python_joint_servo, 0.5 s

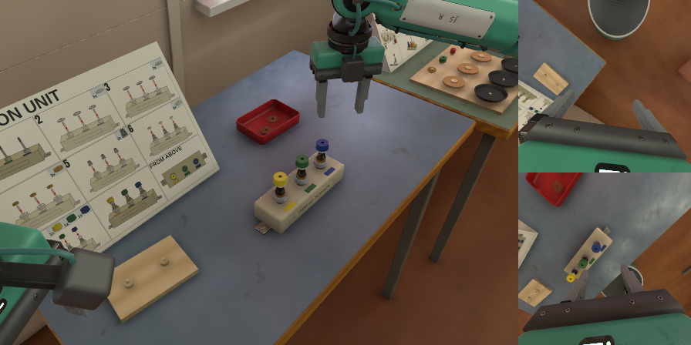R joints 68 106 -52 113 -77 103 78, 346 -595 207, -1 1 -100, -93 -37 0, 60. L joints 115 12 -88 85 -66 99 -104, 537 -40 306, 0 0 -100, 0 100 0, 110. Torso joints 572. Base. Camera 326 34 636, 20 -70 -69, -97 -24 -3
right.servo_j([1.184, 1.850, -0.902, 1.966, -1.345, 1.804, 1.369])
right.gripper.move(0.060)
left.servo_j([2.015, 0.204, -1.538, 1.489, -1.144, 1.722, -1.817])
left.gripper.move(0.110)
torso.move(0.572)
base.move(0.000, 0.000, 0.000)

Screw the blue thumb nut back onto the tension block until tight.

finish()
